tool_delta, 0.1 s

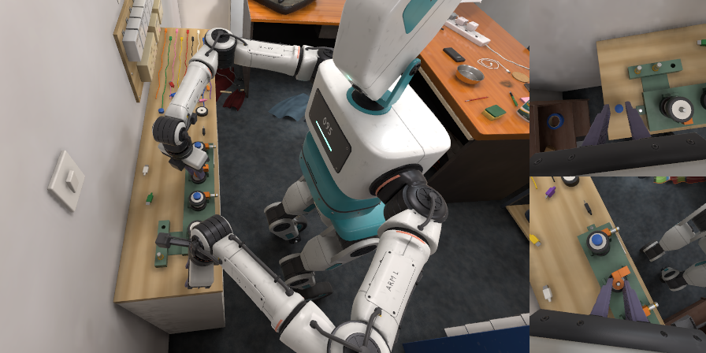R -142 739 516, 12 97 23, 89 0 -45, 24. L -114 748 200, -26 96 -3, -12 0 99, 35. Base. Camera 1617, 9 82 57, 99 -10 0

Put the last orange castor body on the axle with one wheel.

R500500502501500498476 B500500500
